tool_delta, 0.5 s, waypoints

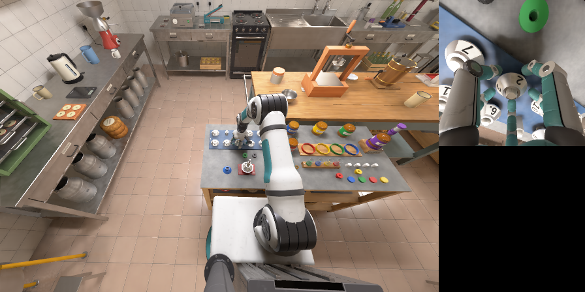R 147 904 631, 0 100 0, -94 0 34, 68, tips 0 -41 146, 39 -13 146, 24 34 146, -25 34 146, -40 -13 147. Base. Camera 929, 0 83 55, 100 0 0

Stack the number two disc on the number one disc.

R500500501500500500492t500503500i496501500m498496500r503496500l504502500 B500500500
